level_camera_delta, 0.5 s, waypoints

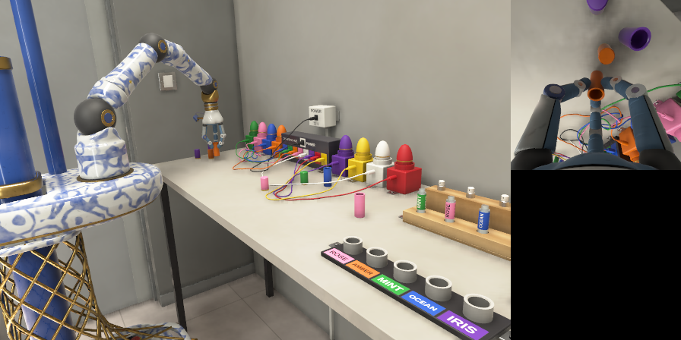R -192 291 1551, 1 100 -1, 87 -1 50, 19, tips 0 -17 148, 16 8 147, -15 8 148. Base. Camera 360, -2 26 97, 100 7 0

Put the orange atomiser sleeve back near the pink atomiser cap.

R540444420500500501485t500509497i482494490m520492489 B500500500
